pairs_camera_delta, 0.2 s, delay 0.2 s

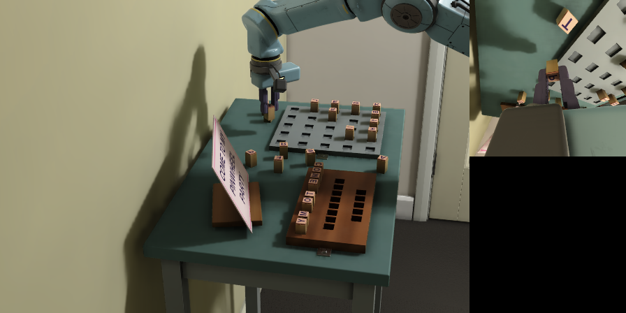R 70 -110 1563, 3 89 46, 87 -25 42, 16. Camera 1516, -4 -88 -47

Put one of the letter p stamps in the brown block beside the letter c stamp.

position x=+23 y=+8 z=-52 rotation rx=+0.2 ry=+6.2 rz=+3.3 grip=-10
